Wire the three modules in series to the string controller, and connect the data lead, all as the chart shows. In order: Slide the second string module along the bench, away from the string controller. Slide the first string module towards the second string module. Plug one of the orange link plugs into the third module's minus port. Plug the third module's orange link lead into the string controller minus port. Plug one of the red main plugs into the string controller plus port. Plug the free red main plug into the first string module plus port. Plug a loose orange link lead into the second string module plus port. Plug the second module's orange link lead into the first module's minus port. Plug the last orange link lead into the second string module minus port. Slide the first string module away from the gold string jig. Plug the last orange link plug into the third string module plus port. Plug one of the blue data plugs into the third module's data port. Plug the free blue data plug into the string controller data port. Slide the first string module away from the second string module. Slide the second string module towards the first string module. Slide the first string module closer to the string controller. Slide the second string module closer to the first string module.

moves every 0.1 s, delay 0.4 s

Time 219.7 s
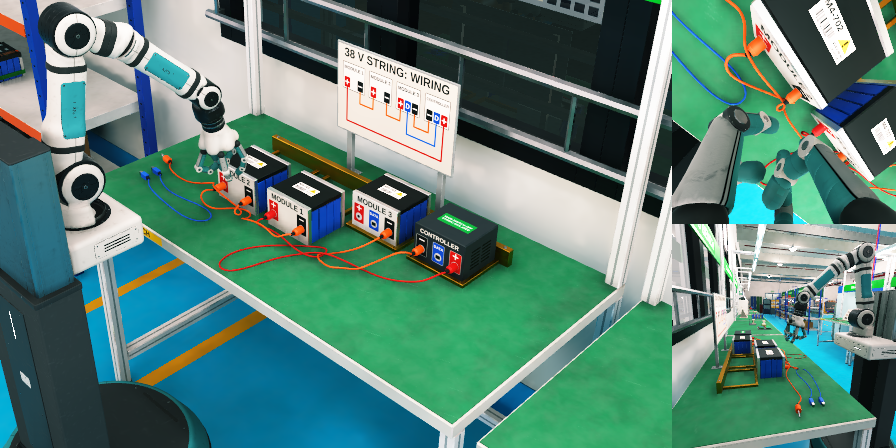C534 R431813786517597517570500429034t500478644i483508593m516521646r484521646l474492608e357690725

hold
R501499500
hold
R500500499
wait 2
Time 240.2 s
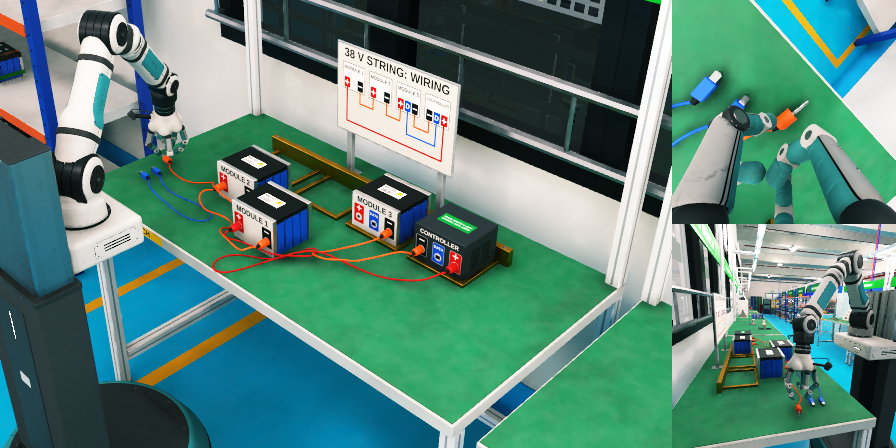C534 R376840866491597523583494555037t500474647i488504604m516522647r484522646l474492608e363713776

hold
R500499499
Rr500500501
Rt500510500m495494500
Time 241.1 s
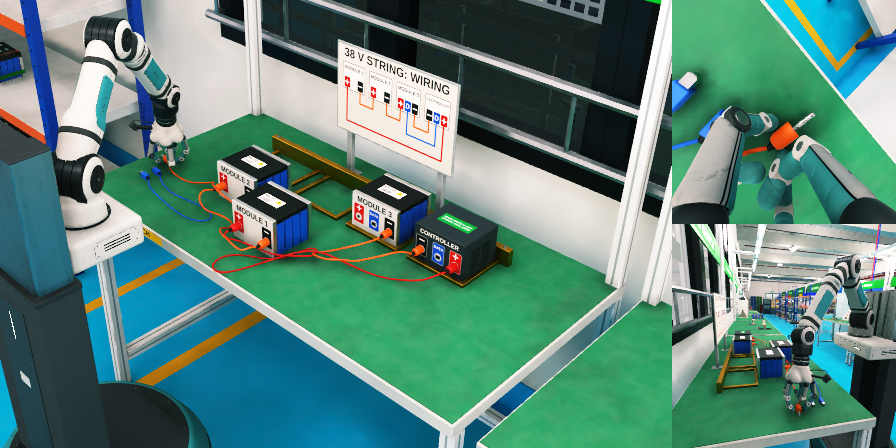C534 R376849868491597524582494557032t500478647i480506593m514520647r485521647l474492608e364718781

Rt500524487m493486491
Rt500529480
Rt500529481r503491496
Rt500527482
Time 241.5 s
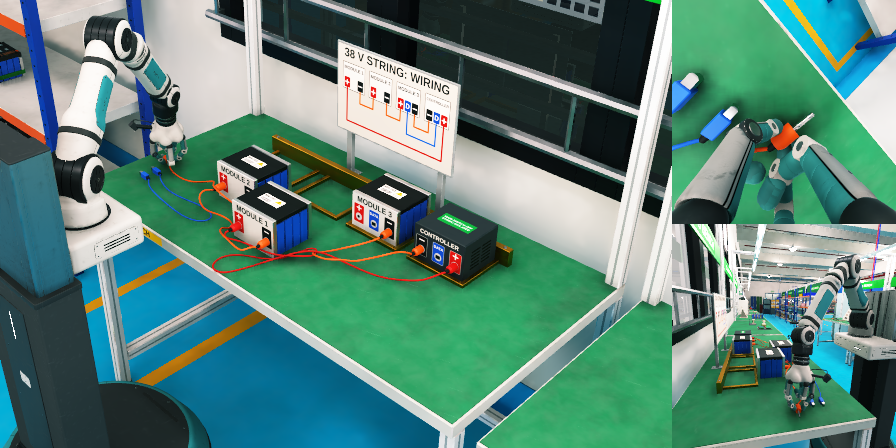C534 R375849868491597524582494557018t500484649i480506593m509515645r489515645l474492608e364718781

Rt500525484
hold
hold
R500486498
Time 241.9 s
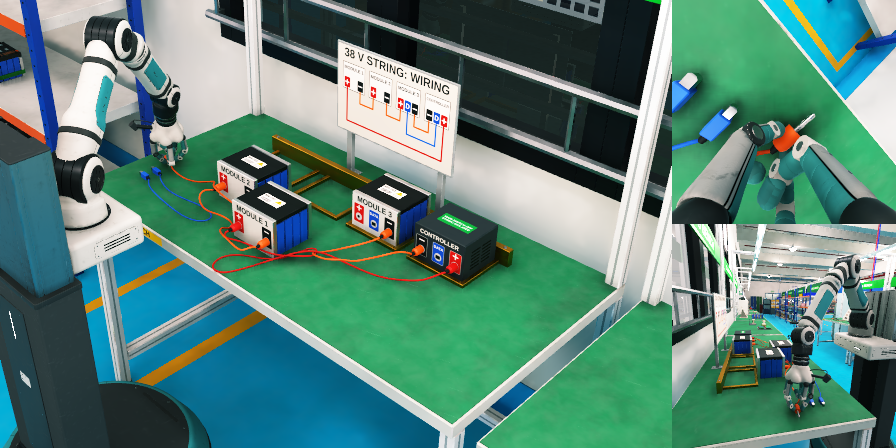C534 R375849868491597524582494557019t500489649i480506593m509518645r490519646l474492608e364718781

R502473496500501500500
R509468484500505501500
R516472471500510502500
R520477463500514502500
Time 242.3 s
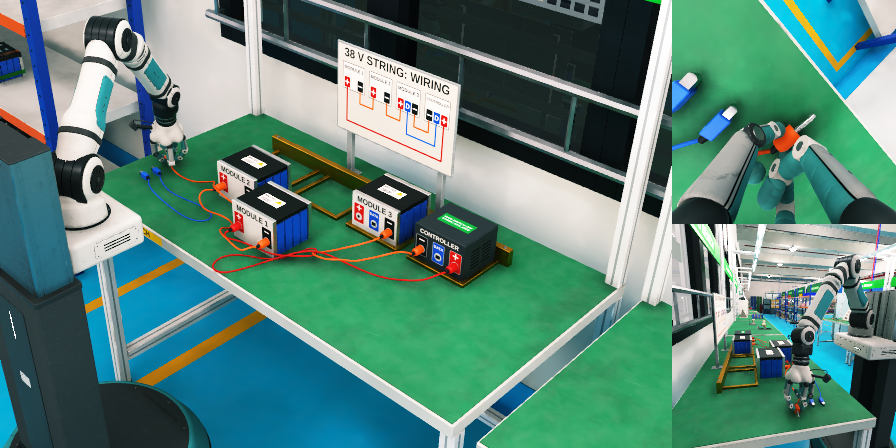C534 R375848868491597524582494557019t500489649i480506593m509518646r490519646l474492608e364718781

R522482460500515502500
R523484460500515503500
R523485459500515503500
R523485459500515502500
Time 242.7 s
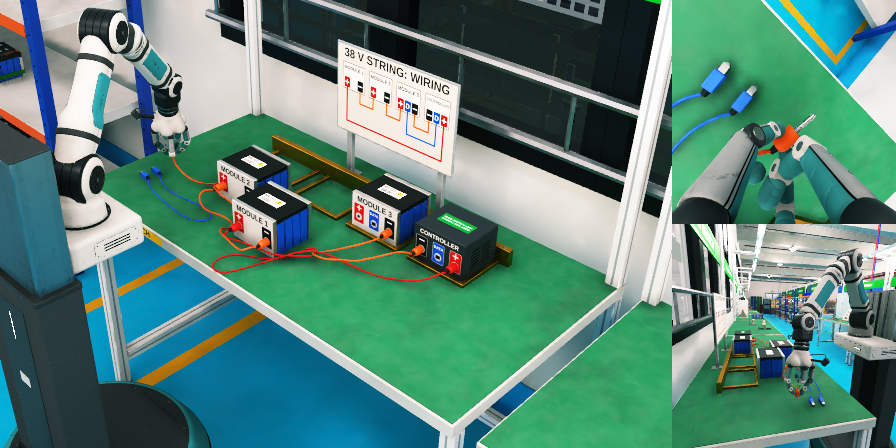C534 R379837862491597525586495550019t500489649i480506593m509518646r490519646l474492608e364710772

R523484459499516502500
R524483460499517501500
R524483461499517500500
R524482461499518500500
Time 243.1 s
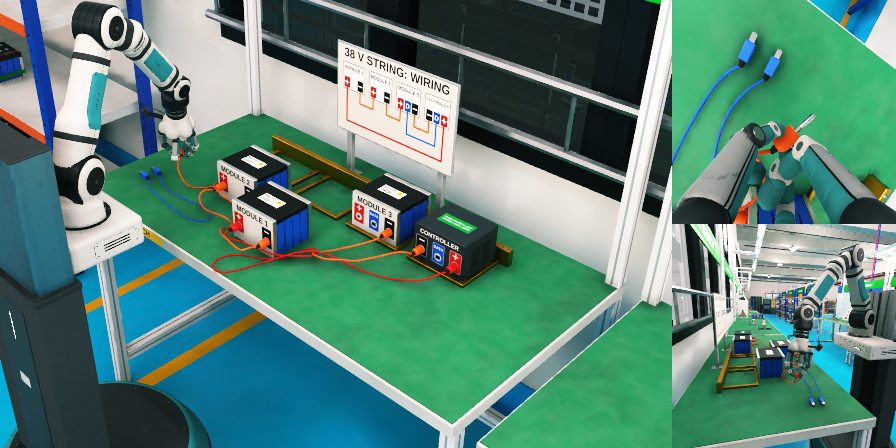C534 R390830843494596527596499527019t500489649i480506593m509518646r490519646l474492608e365701758

R524482461498518500500
R524483461498518500500
R524483461498518500500
R524483461498518500500
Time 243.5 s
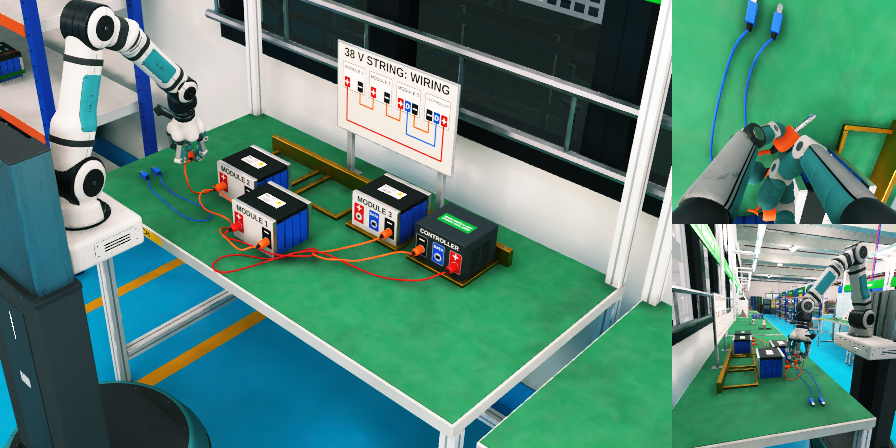C534 R400822826499596528600501501019t500489649i480506593m509518646r490519646l474492608e363695744

R526484462498518500500
R531487465498518500500
R536492468498517500500
R540496472498517500500
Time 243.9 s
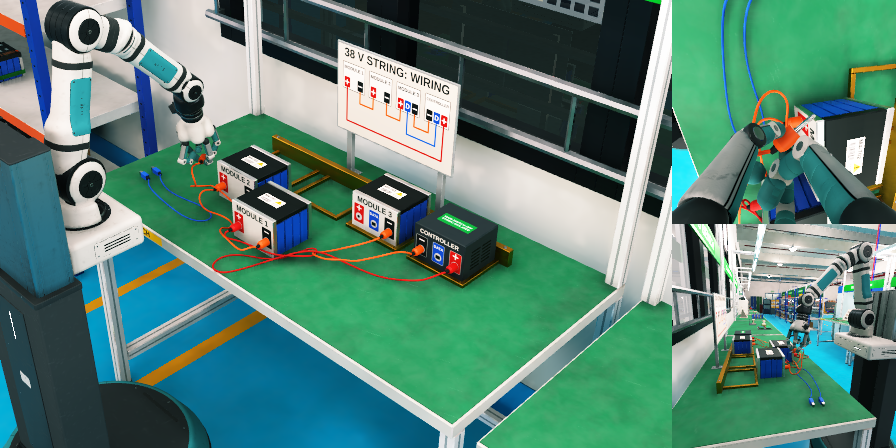C534 R411815809506597525596501474019t500489649i480506593m509518646r490519646l474492608e359691732

R542498475498516501500
R543499483498514501500
R544499492498512500500
R543500508498508500500
